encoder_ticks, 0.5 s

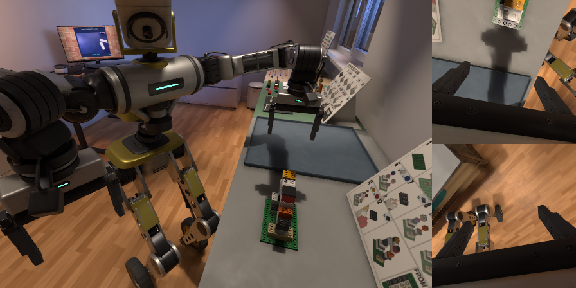R joints -11 116 17 123 115 -81 37, 332 -327 225, 0 0 -100, 0 -100 0, 110. L joints 104 55 -90 112 102 -98 -3, 400 222 221, 0 0 -100, -88 -48 0, 110. Torso joints 329. Base. Camera 641 -339 520, -60 61 -51, 71 70 1
1925,3370,2247,3448,3352,1132,2474,110,3230,2669,1025,3319,3207,937,2009,110,329,0,0,2048

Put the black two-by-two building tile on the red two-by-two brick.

done
